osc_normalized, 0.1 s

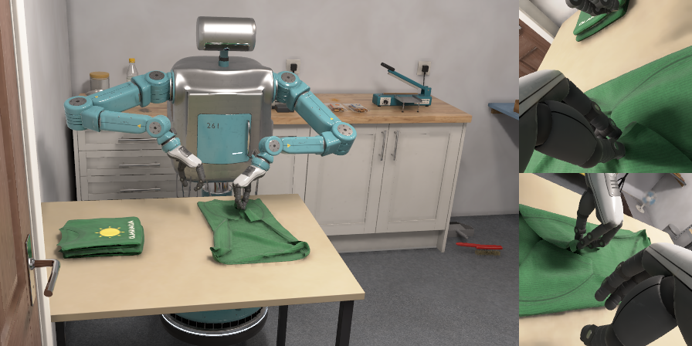R 379 -145 113, -8 6 -100, 59 81 0, 30, tips 15 24 124, 21 69 125, 4 69 125. L 414 19 46, 3 -4 -100, -56 82 -5, 0, tips 15 -36 125, 21 -50 126, 4 -48 125. Base. Camera 2229 -354 856, -91 22 -35, 21 98 5

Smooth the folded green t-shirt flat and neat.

[-0.001, 0.006, 0.001, 0.000, 0.000, 0.000, 0.36, 0.000, 0.000, 0.000, 0.000, 0.000, 0.000, 0.000, 0.000, 0.000, -0.001, 0.023, 0.042, 0.000, 0.000, 0.000, 1.00, 0.000, 0.000, 0.000, 0.000, 0.000, 0.000, 0.000, 0.000, 0.000, 0.000, 0.000, 0.000]
